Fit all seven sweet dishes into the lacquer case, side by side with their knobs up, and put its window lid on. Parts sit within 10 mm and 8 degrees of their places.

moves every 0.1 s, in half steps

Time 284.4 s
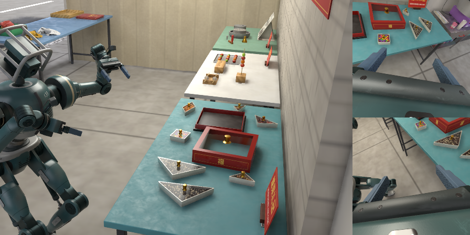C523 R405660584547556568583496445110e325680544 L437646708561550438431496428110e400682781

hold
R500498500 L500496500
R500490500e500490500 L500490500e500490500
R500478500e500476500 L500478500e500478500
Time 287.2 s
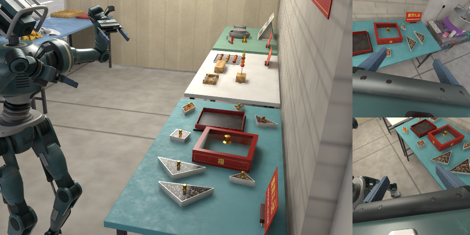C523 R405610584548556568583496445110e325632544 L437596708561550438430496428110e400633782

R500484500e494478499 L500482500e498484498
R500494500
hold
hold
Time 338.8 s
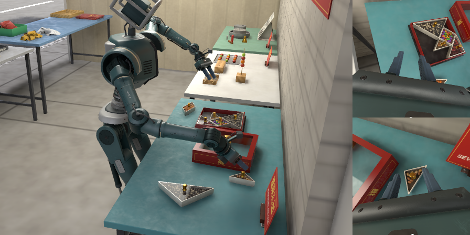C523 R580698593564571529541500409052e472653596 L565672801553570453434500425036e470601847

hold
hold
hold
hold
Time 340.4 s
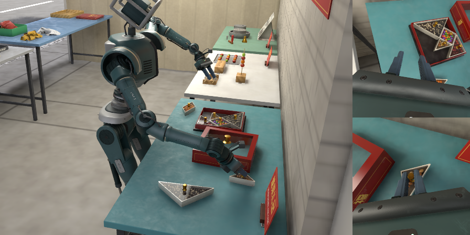C523 R584710595564571529542500409014e478657602 L565671801554570453434500425036e470601847

R498472498
R500444500
R500418502
R501398504
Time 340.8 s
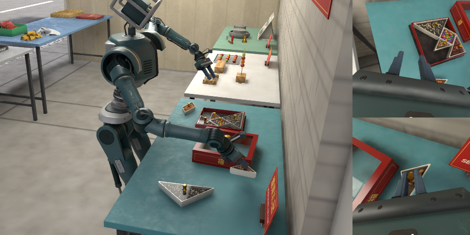C523 R584697595564571529541500409014e476653599 L565671801554570453434500425036e470601847

R498396517
R501414549500498500500
R502440582
R503468604500496500500
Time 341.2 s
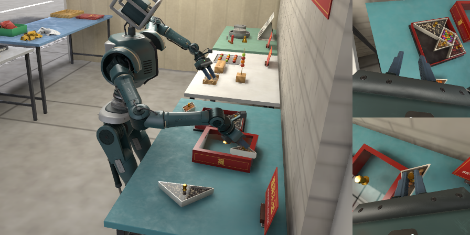C523 R584681607564571529542499409014e474647594 L565671801554570453434500425036e470601847

R503484612
R503494614
R503498612502498500500
R503500614502496500500
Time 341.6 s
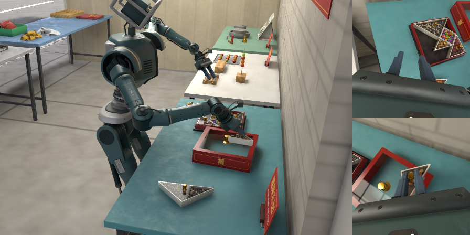C523 R584680632564571531544500410014e476649596 L565671801554570453434500425036e470601847

R501500615e529524528
R501500615500496500500
R502500616
R503500614500496500500
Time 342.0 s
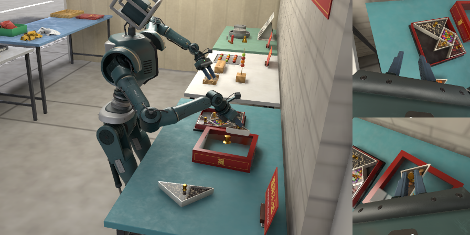C523 R584680656563570532546500411014e483654603 L565671801554570453434500425036e470601847

R502500616
R503500614500498500500
R501500615500498498500
R501500615500496498500
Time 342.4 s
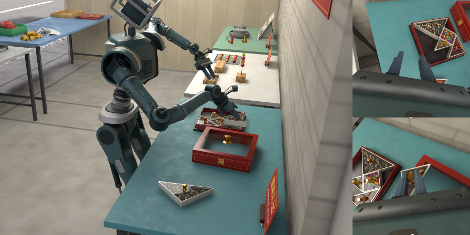C523 R585680680563570533547499412014e492658614 L565671801554570453434500425036e470601847

R501500613
R503504614
R503512612500498500500
R503528602500496500500
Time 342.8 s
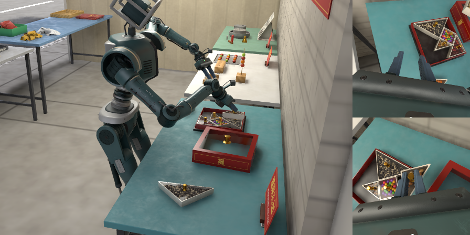C523 R585681704562570535549499413014e501660629 L565671801554570453434500425036e470601847

R500544590
R499550558
R499544525
R499528504
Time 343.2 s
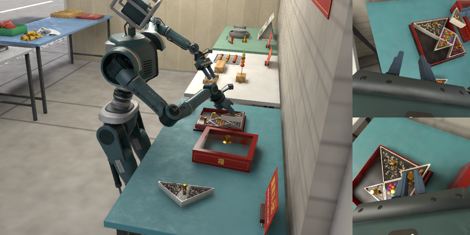C523 R585691715562570535550499413014e503664639 L565671801554570453434500425036e470601847

hold
hold
hold
R498510498500500502500
R496522499500498502500
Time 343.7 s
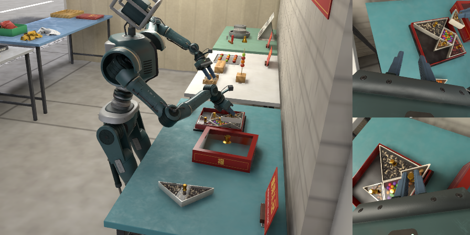C523 R585693715562570535550500413014e502665639 L565671801554570453434500425036e470601847

R496532499500498502500
R500534500
R500530500
R498528500
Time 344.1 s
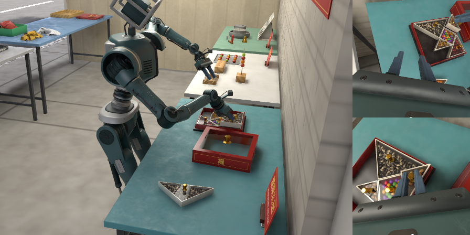C523 R584699715561571536551500414014e500667640 L565671801554570453434500425036e470602847

R500528500
R500528500
R500524500
R500518500
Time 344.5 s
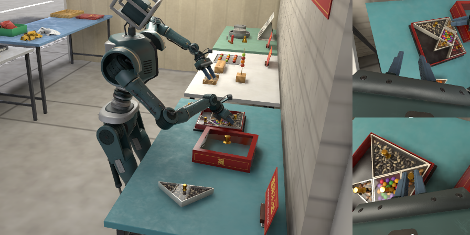C523 R584705715561571536551500414014e499669641 L565671801554570453434500425036e470602847

R500512500
R500508500500500500521
hold
hold
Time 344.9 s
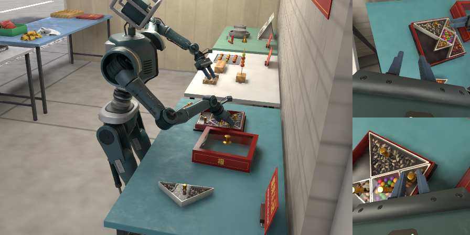C523 R584706715561571536551500414029e499669641 L565671801554570453434500425036e470602847

hold
hold
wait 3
R500484500
R500462498
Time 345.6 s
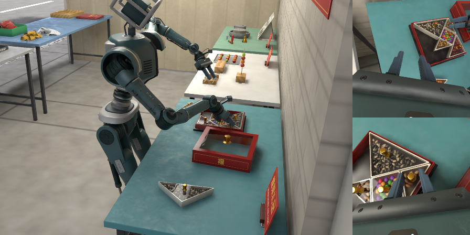C523 R584706715561571536551500414035e499669641 L565671801554570453434500425036e470602847

R495436487
R487422470
R475434442 L500500500
R463456418500502500517
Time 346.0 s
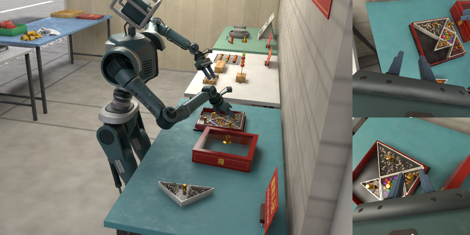C523 R582691708561571536551500414035e499665633 L565671801554570453434500425036e470602847

R455478402
R452492398498502502500
R452500396498502502500
R451500394
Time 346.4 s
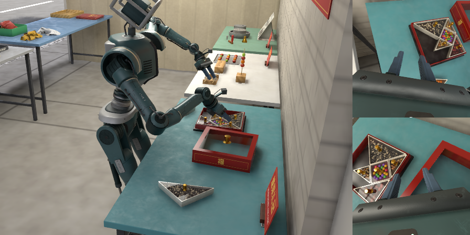C523 R572688687561571534549500413052e487664615 L565671801554570453434500425036e470602847

R452502396500502502500
R454502396e425466425
R454500396498502500500e422458429
R454500398498502500500e418454437
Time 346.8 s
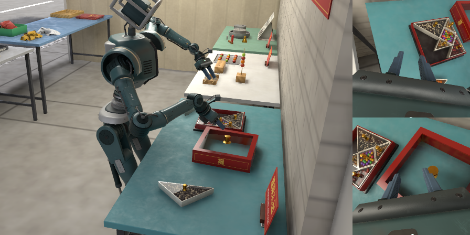C523 R562688664561572533548500412052e471657598 L565671801554570453434500425036e470602847

R454500398e417448443
R452500396500502502500e417442449
R451500394500504502500e416436457
R454500398e423430466
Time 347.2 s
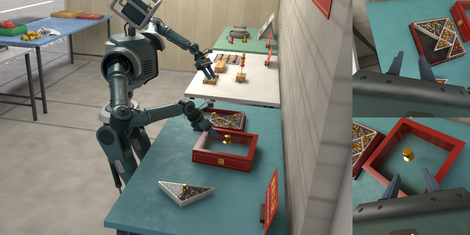C523 R553688645561572532547500412052e453645587 L565671801554570453434500425036e470602847

R454500398498502500500
R454500398498502500500
R452500396
R452502398500502502500
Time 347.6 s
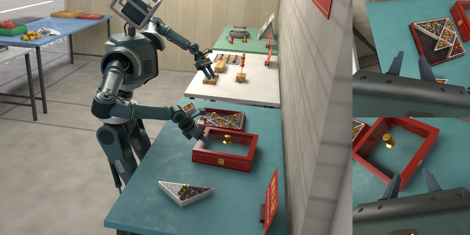C523 R542688621561573531545500411052e438629583 L565671801554570453434500425036e470602847

R451506394
R454508398498502500500
R454514398498502500500
R452520398
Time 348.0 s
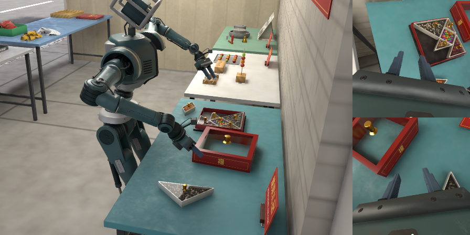C523 R533689601561573529543500410052e430617583 L565671801554570453434500425036e470602847

R453526400500502500500
R455528402500502500500
R456530403500502500500
R459528411498502500500
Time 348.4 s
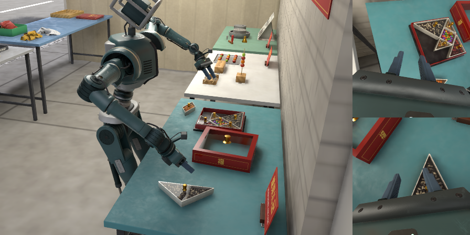C523 R522696577561574528542500409052e429615583 L565671801554570453434500425036e470602847

R468522431
R476516450
R488508474
hold
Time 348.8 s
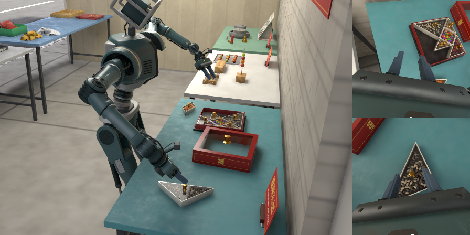C523 R517699565561574528541500409052e430617583 L565671801554570453434500425036e470602847

hold
hold
hold
R505516503
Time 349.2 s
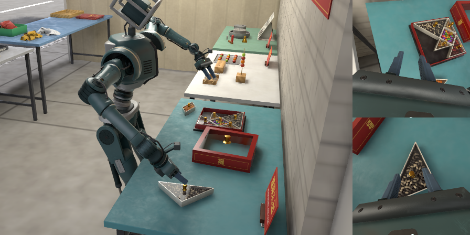C523 R517699565561574527541500409052e430617583 L565671801554570453434500425036e470602847

R512534508
R517546511
R516544509500500500460
R512532508500500502460
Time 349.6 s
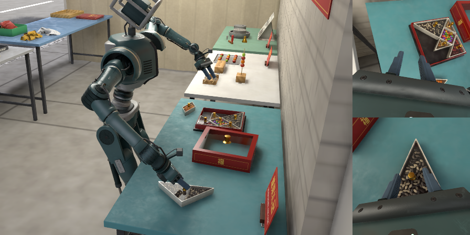C523 R520708567561574528542500409052e433624583 L565671801554570453434500425036e470602847

R507522505500502502460
R505510503500500500460
R500504502500500500465
hold
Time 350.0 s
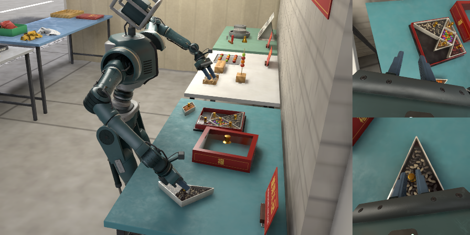C523 R521711568561574528541500409017e434627583 L565671801554570453434500425036e470602847

hold
hold
hold
R500490500
R500476502
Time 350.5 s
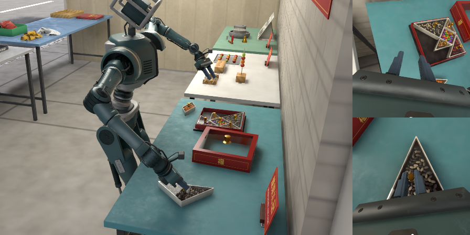C523 R521710568561575528541500409015e434626583 L565671801554570453434500425036e470602847

R506452509
R513434522
R524424544
R535424562
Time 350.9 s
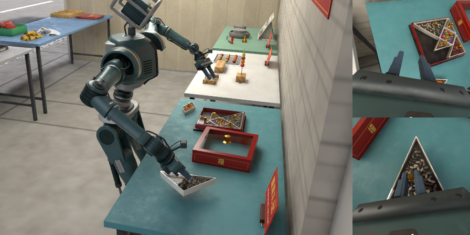C523 R523698573561575527541500409015e431619583 L565671801554570453434500425036e470602847

R541430571
R538440567502502498500
R531456555
R521468538
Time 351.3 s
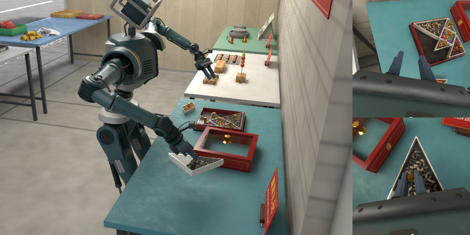C523 R531686586561574527540500408015e429615583 L565671801554570453434500425036e470602847

R513484520
hold
hold
hold
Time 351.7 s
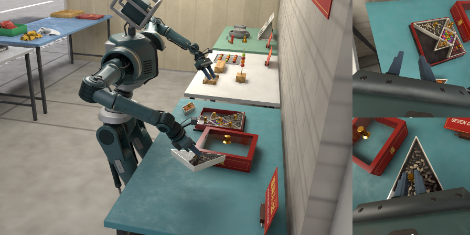C523 R533684589562574527540500408015e430616583 L565671801554570453434500425036e470602847

B500501500
B498503500
B495508500
B491514500
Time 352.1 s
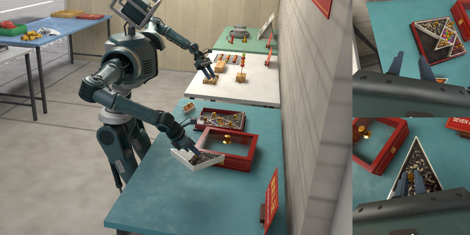C523 R532684591562574527540500408015e429616585 L564671803554571454434500425036e469602849

B487520500
B483525500
B481529499
B479533499
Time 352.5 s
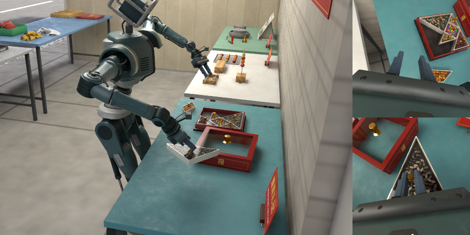C523 R527684604562574527540500408015e425616596 L560671816553571453434500425036e465602860

B477535500
B476536500
R498498500 B476537500
B477536499
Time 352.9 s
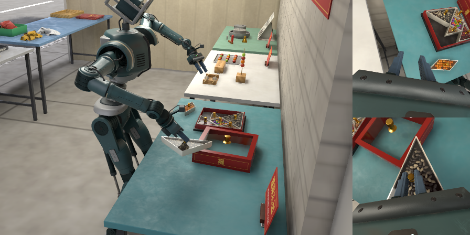C523 R520684621562574527540500408015e418616613 L553671834553570453434500425036e459602877

B478534500
B479531500
B482527500
B485523499
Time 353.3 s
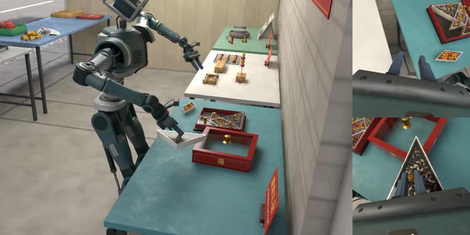C523 R515684636562574527540500408015e413615629 L548671848553570453434500425036e454602892

B488518500
B491513500
B496507500
hold
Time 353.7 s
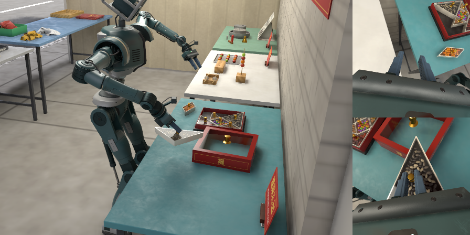C523 R513684641562574527540500408015e410615635 L546671853553570453434500425036e451602899

hold
hold
hold
hold
